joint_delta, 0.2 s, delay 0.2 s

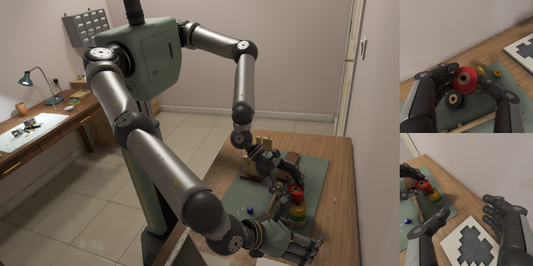R joints 70 37 -60 20 -68 32 100, 741 -366 196, 47 67 -57, 83 -55 4, 62, tips 0 -41 145, 23 39 147, 0 39 146, -23 39 146. L joints 80 -6 -121 72 -28 -50 -145, 676 -141 127, 80 -19 -56, -38 -89 -24, 42, tips 0 29 145, 23 -22 145, 0 -30 146, -23 -31 146. Torso joints 832. Base. Camera 814 -811 762, -49 71 -51, 86 49 -15

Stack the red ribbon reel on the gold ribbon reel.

R499500504501499497499501t500500500i500499499m500500500r500501500 L478448492411510526482485t500489497i500500500m500508498r500510498 B500500500
